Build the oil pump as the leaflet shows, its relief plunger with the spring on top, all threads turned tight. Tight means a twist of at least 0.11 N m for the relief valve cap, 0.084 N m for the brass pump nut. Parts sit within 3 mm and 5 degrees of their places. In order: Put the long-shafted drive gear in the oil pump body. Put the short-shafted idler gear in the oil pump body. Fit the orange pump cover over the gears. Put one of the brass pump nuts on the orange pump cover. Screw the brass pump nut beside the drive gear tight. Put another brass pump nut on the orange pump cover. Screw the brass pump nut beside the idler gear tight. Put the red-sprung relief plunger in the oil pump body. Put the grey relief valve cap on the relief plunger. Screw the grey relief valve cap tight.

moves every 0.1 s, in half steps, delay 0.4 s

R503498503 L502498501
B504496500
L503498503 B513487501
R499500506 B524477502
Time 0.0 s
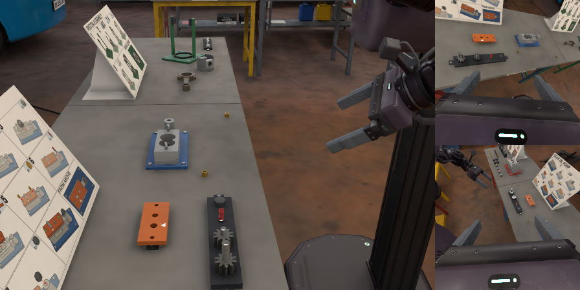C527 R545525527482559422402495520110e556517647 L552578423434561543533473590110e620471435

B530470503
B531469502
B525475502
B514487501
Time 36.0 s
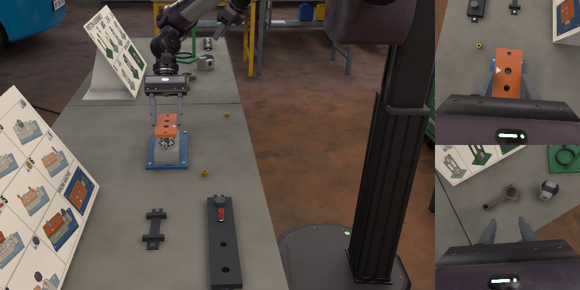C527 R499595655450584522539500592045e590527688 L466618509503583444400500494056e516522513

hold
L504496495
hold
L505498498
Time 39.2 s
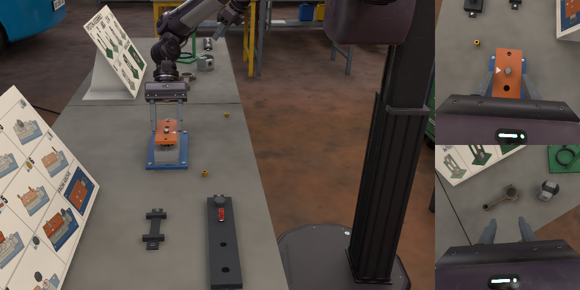C527 R499595655450584522539500592045e590527688 L466623510503583445400500495056e516525513

L504510495
L504512495
L504514495
L504510495
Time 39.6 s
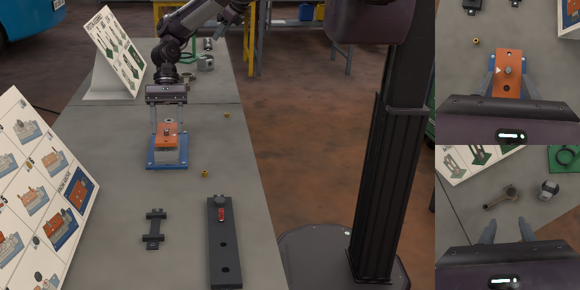C527 R499595655450584522540500592045e590527688 L466625510503584445400500495056e516526514

hold
hold
hold
L504500495498500499512
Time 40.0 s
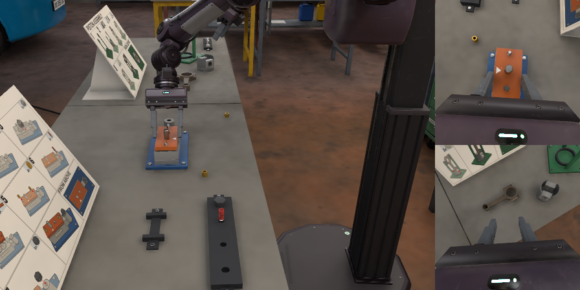C527 R499595656450584522540500592045e590527688 L466628510503584445400500495056e516529515

hold
hold
hold
hold
hold
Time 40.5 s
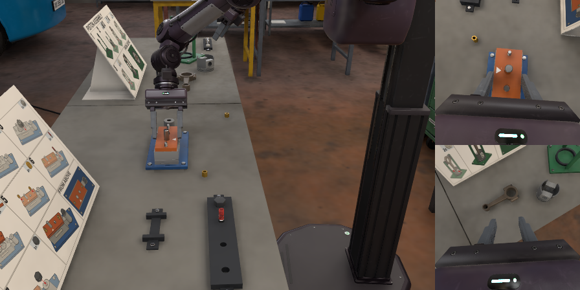C527 R499595655450584522539500592045e590527688 L466628510503583445400500495056e516529515

L505488498
L503470497
L509458489505492504500
L524460476512482512500
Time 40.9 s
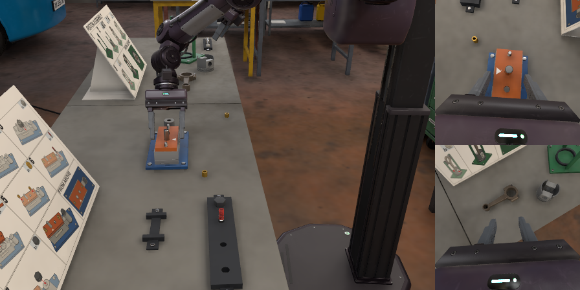C527 R499595655450584522539500592045e590527688 L466628509503583445400500495068e516530515

L536474464519474517500e498440403
L542490460524468520500
L545500459525464518500
L543506458526462516500
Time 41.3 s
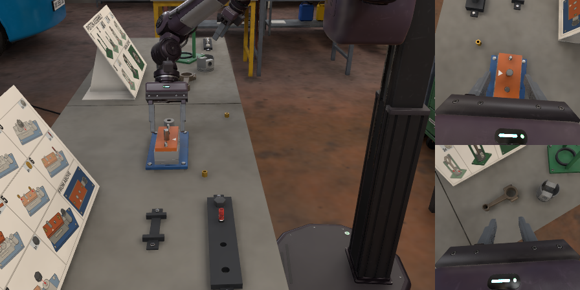C527 R499595656450584522539500592045e590527688 L467622508503585447400498490068e516524512

L544508461526460516500
L544508461526460514500
L542510462525460512500
L540510465524460509500
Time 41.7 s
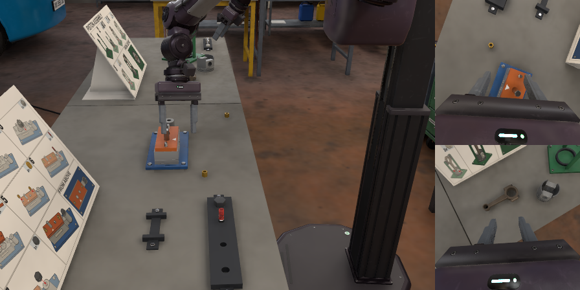C527 R499595655450584522539500592045e590527688 L476620499502593463407488465068e517513486

L539516467525462507500e556526420
L535522467524464504500e557536429
L529530471519472502500
L520540480513482501500
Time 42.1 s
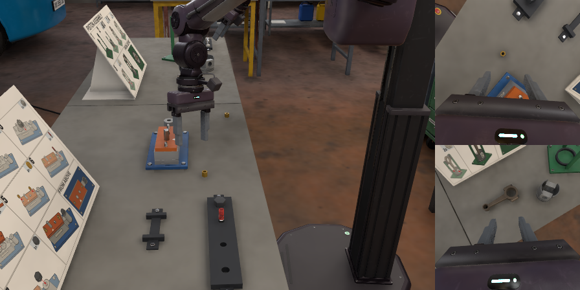C527 R499595655450584522539500592045e590527688 L484622491501598482424489436068e527514462

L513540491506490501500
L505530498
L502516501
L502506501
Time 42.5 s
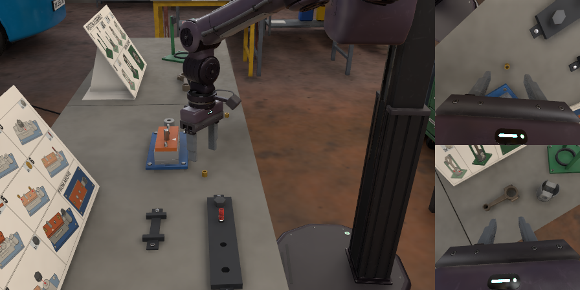C527 R499595655450584522539500592045e590527688 L491628485500600498442499419068e539520446

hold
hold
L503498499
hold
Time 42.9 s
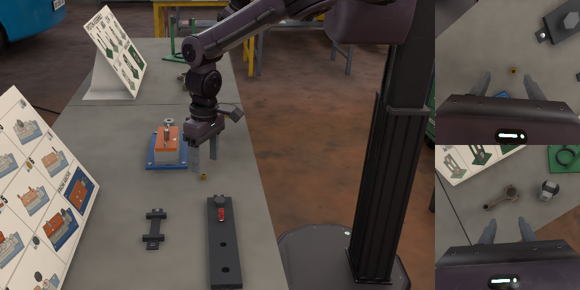C527 R499595655450584522539500592045e590527688 L492634484500600500444500417068e540523445

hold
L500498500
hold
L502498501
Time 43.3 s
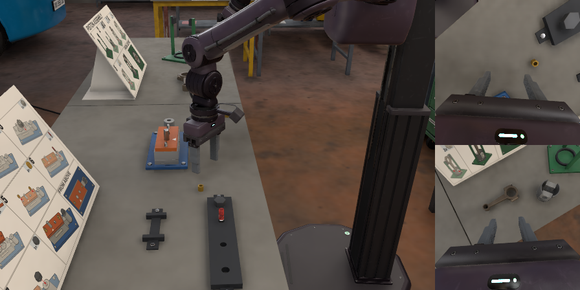C527 R499595655450584522539500592045e590527688 L492634484500600500444500417068e540523445

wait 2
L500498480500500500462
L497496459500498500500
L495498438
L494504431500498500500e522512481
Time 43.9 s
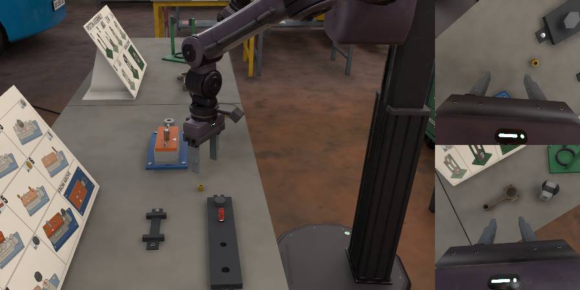C527 R499595655450584522539500592045e590527688 L492634484500600500444500417068e540523445

Re496508500 L494520445e517524488
L500532467500498500500
L500532485
L501524498
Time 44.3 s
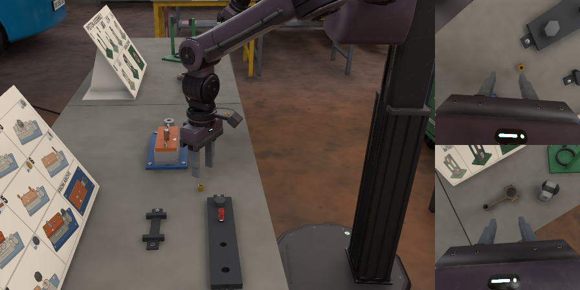C527 R499595655450584522539500592045e590527688 L490634474500600500445500416040e543523442

hold
L502502501
hold
hold
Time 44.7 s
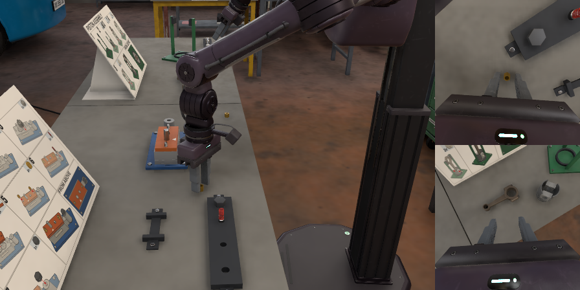C527 R499595655450584522540500592045e590528688 L490640468500600500446500416030e544528441

L503498499500500500470
hold
hold
hold
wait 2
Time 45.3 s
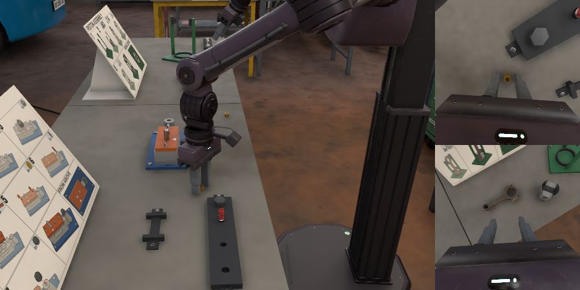C527 R499595655450584522539500592045e590528688 L490641468500600500446500416030e544528441

L500496500
L499482502
L498464505500496500500
L488448517500492500500
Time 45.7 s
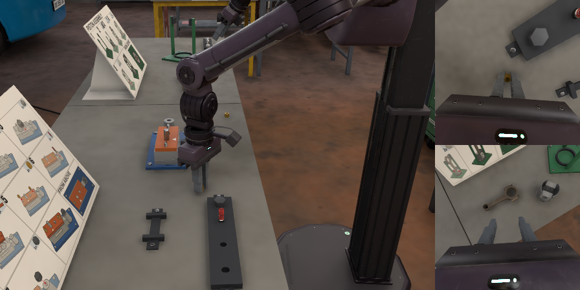C527 R499595655450584522539500592045e590528688 L490641468500600500446500416012e544528441

L476438533500488500500
L462440549500478500500
L453448560500470500500
L448456566500470500500e445488552
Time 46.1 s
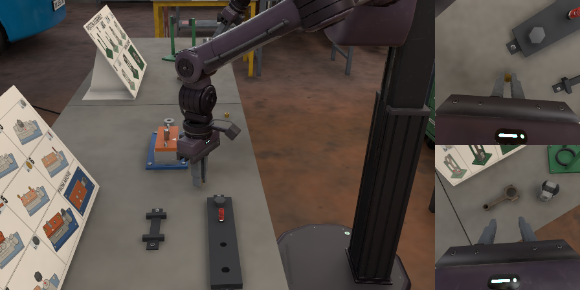C527 R499595655450584522539500592045e590528688 L489636469500600500448500415012e545527441

L447462568500472500500e444486556
L449470564499474502500
L456482557500478500500
L467498544500484500500
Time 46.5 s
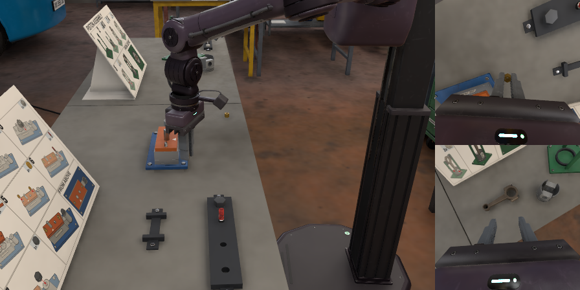C527 R499595655450584522540500592045e590528688 L480624480500600500464500407012e539524445

L475510530499490502500
L489516515
L498516504
L503510499502500501500
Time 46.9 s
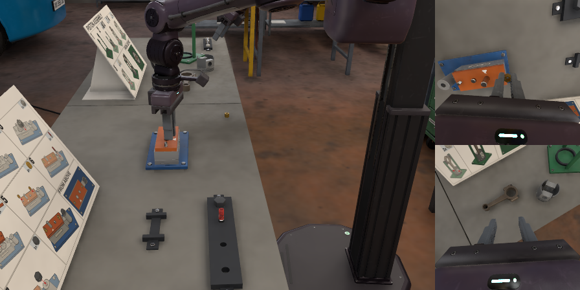C527 R499595655450584522539500592045e590526688 L469619494500600500482500402012e529522457

L502502496
hold
hold
L502504501
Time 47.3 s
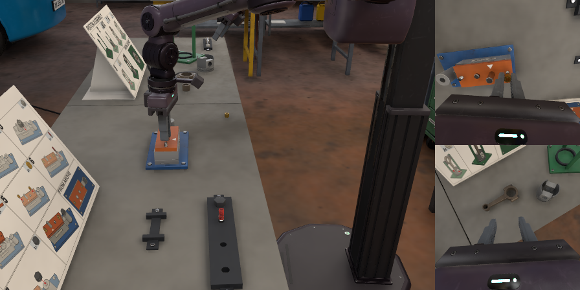C527 R499595655450584522539500592045e590526688 L466622497500600500485499401012e525525462

L502508501
L502506501
L503506499
L503506497
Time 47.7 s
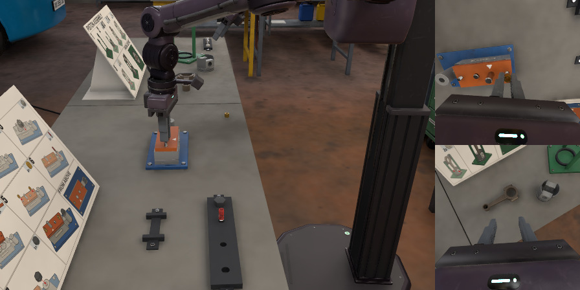C527 R499595655450584522539500592045e590526688 L466622497500600500485500401012e526525462

L503506497
L503510497499500497500
L503512497
hold
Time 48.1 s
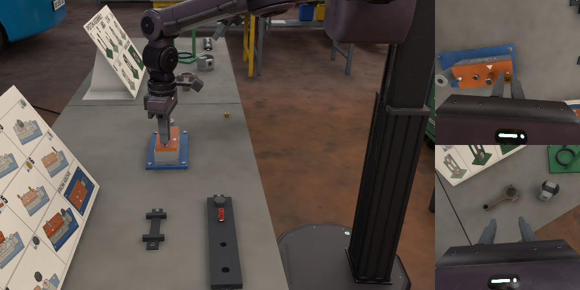C527 R499595655450584522539500592045e590526688 L466624498499600500485500401012e525526462

hold
L503512497
hold
hold
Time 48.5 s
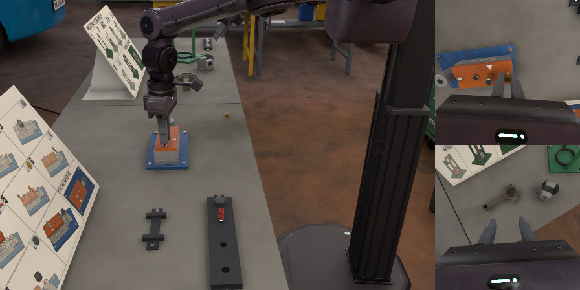C527 R499595655450584522539500592045e590526688 L466624498500600500485500401012e525526464

L503506497
L503500497
hold
L503500497502498501500
L505500498501492503500
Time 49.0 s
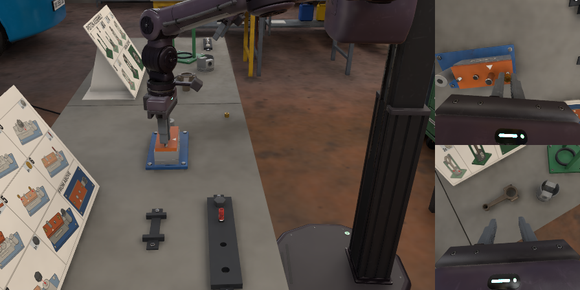C527 R499595655450584522539500592045e590526688 L466624498500600500485500401012e525526464

L505500498500488500500
L503500499500492500500
hold
L500498500500506500500
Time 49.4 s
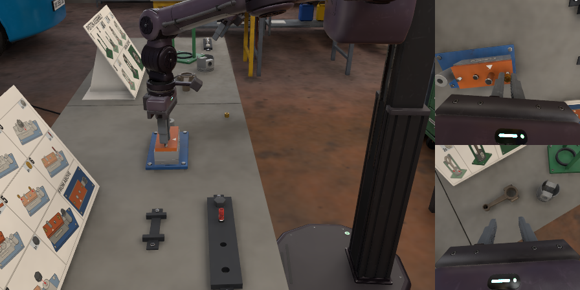C527 R499595655450584522539500592045e590526688 L466624498500600500485500401012e525526463

L500498500500514500500
L499498497500516500500
L499498497500514500500
L502498496499508502500
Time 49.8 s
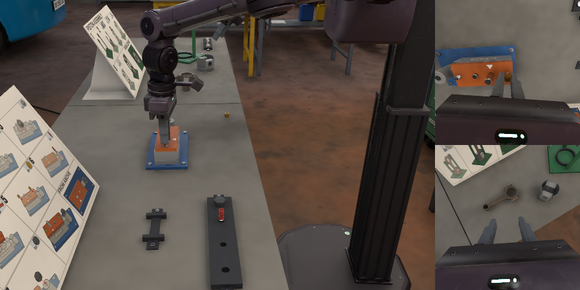C527 R499595655450584522539500592045e590526688 L466624497500600500491500400012e525526463

hold
L503500497500494500500
L505500498500488500500
L504500502500484500500e497498507
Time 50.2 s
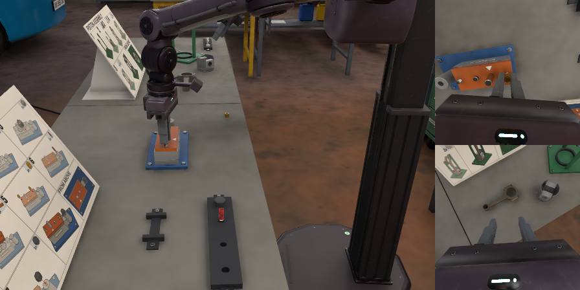C527 R499595655450584522539500592045e590526688 L466624497501600500481500402012e525526463

L503498503500484500500
L501498503
L500498500
L501500498502506501500
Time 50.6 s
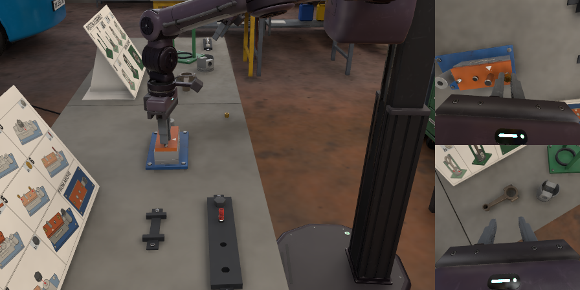C527 R499595655450584522539500592045e590526688 L466624497500600500484500401012e525526463

L501502498502512501500
hold
L501502498500504500500
hold
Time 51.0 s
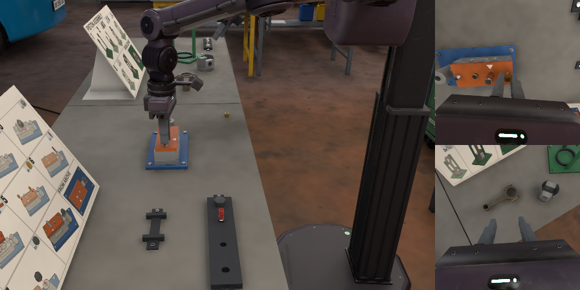C527 R499595655450584522539500592045e590527688 L466624498501600499491499400012e525526463

hold
hold
L503502499
L502506501
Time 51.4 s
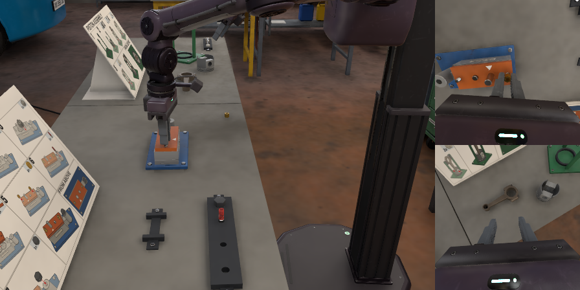C527 R499595655450584522539500592045e590527688 L466625497501600500485500401012e525526463

hold
hold
hold
L500502500499546502500
L500502500502592501500
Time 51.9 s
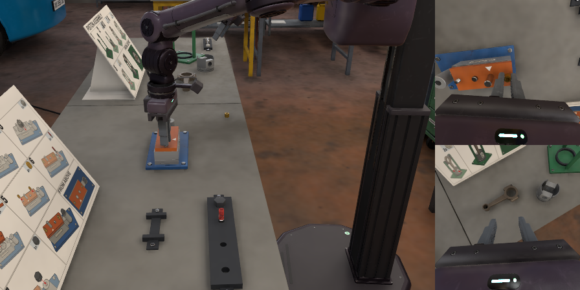C527 R499595655450584522539500592045e590527688 L466625497501600500485500401012e525526463

L500502500502606501500e493478515
L500502500500608500500
L500502500500610500500
L500502500502610501500
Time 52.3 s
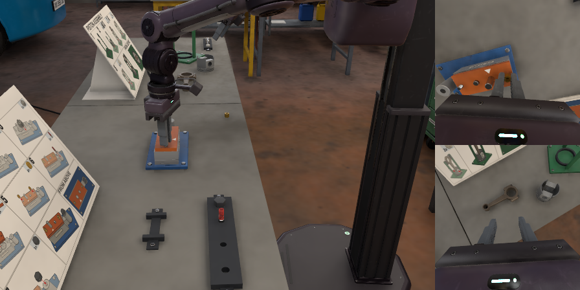C527 R499595655450584522539500592045e590527688 L466625497500600500462500408012e524526464

L500502500502610501500e498502505
L500502500502608501500
L500502500502608501500e498508504
L500502500502608501500
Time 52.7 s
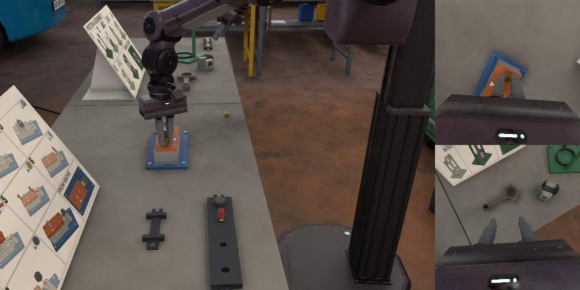C527 R499595655450584522539500592045e590527688 L466625497501600499406500465012e523521466

L500500500502608501500e498506505
L500500500502610501500e498510504
L500500500502610501500
L500500500502610501500e497504507
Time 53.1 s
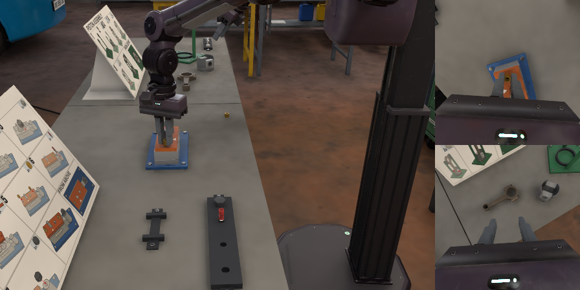C527 R499595655450584522539500592045e590527688 L466625497500600499411501545012e523520466

L500500500500608500500e497506501
L500500500502608501500
L500500500502608501500e497502507
L500500500500610500500e498510505
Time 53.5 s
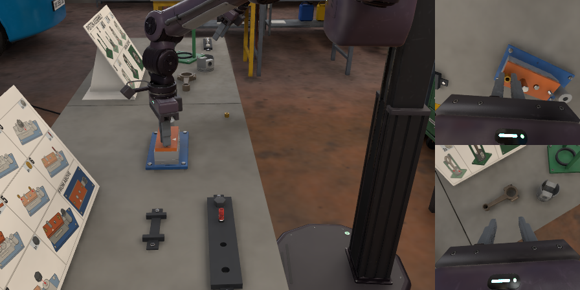C527 R499595655450584522539500592045e590528688 L466625497500600500473500596012e524520466

Re494500499 L500500500502610501500
L500500500502610501500e497504507
L500500500500608500500e497508501
L500500500502608501500e498506505
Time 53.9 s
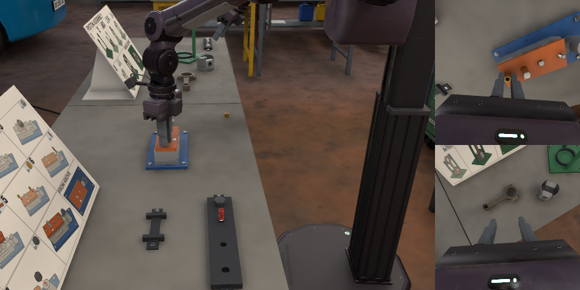C527 R499595655450584522539500592045e590527688 L466626497500600500552500585012e523520466

L500500500503608499500
L500500500500600500500
L500500500500562500500
L500500500500522500500
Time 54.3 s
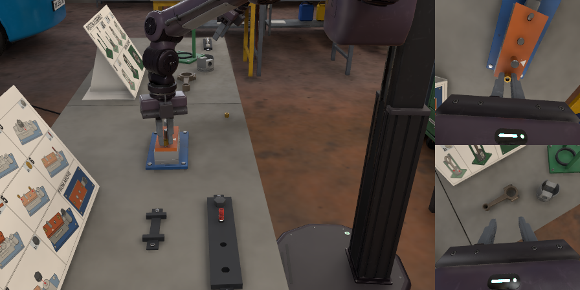C527 R499594655450584522539500592045e590527688 L466626497500600500598500519012e524520466

hold
hold
L500500500500498500510
L500500500500498500509
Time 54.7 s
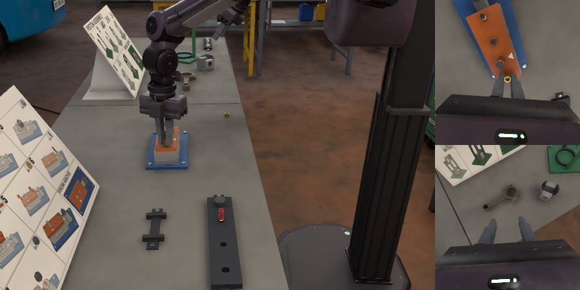C527 R499595655450584522540500592045e590528688 L466626497500600500592500461012e523517468

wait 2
L503500497500492500500
L505498498500454500500
L505498498500414500500
L503498497499398502500
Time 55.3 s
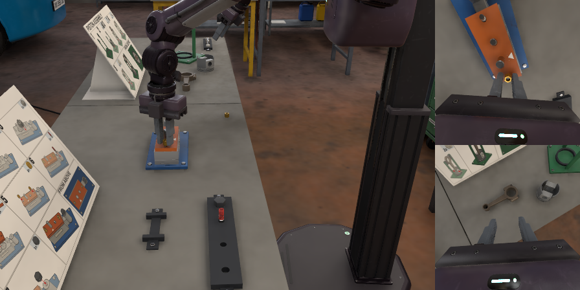C527 R499595655450584522540500592045e590528688 L466626498500600500592500461022e523517468

L503500499499396502500
L503500499500396500500
L503500499500396500500
L501498498500394500500
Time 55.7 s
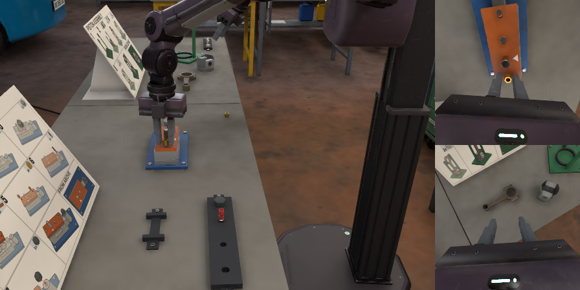C527 R499595655450584522540500592045e590528688 L466626498501600500600499494021e523519466

L503498499500394500500
L503500499500396500500
L503500499499396502500
L503498499499396502500e500516500
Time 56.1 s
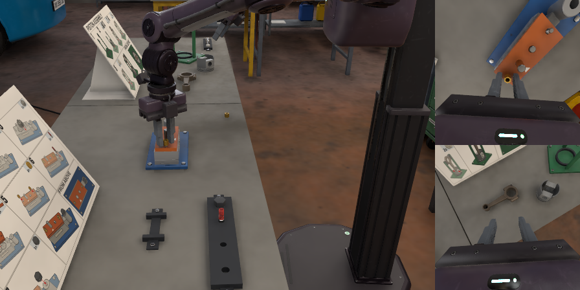C527 R499595655450584522539500592045e590528688 L466626498500600500574500567021e524525464

L503498499500396500500
L503498499500396500500e495504506
L503500499500394500500e491498509
L502498501500394500500e497496507
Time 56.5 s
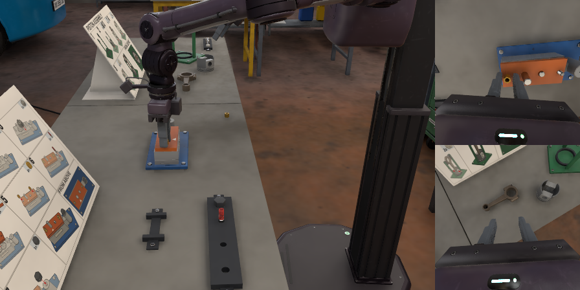C527 R499595655450584522539500592045e590528688 L466626498500600500502500600021e525530462

L504500500500396500500
L503500497500396500500e496504505
L503498497500394500500
L503496499500396500500e495500506
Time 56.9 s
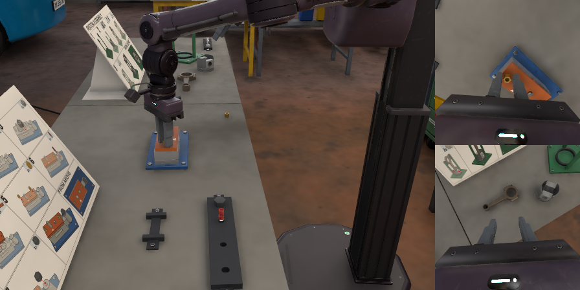C527 R499595655450584522539500592045e590528688 L466626497500600500429500571021e526531462

L503500499500396500500
L500500500500394500500e493496510
L503500497498394499500
L503496499500396500500e492498507
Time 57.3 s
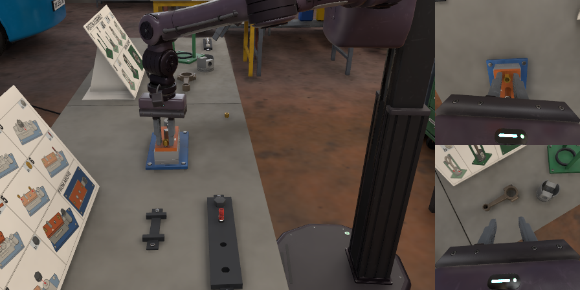C527 R499595655450584522539500592045e590528688 L466626497500600500400500498021e526531462

L504500500500396500500
L503498499500394500500e498500505
L503500497500402500500
L500498500499440502500
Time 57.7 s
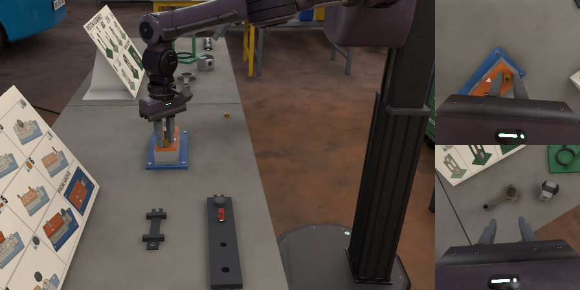C527 R499595655450584522540500592045e590528688 L466626497500600500432500427021e526531462

L503500499500478500500
L503498499
hold
L503498499500502500479
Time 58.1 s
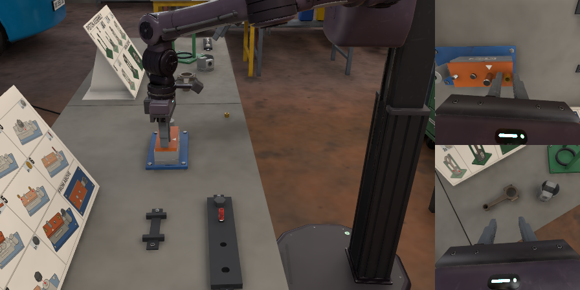C527 R499595655450584522539500592045e590528688 L466626497500600500503500400021e526531462

hold
hold
hold
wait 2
L503498499500506500500e494492508
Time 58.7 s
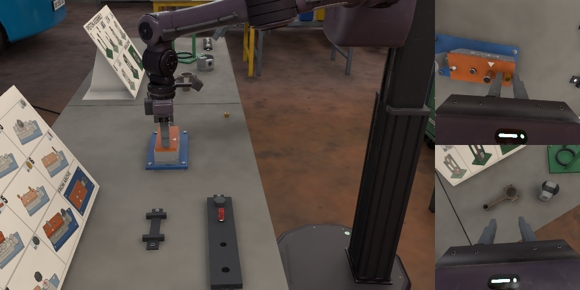C527 R499595655450584522539500592045e590528688 L466626497501600500513500401021e526532462

L503498499500544500500
L503498499502584501500
L503498499502602501500
L503498499500604500500e492480512
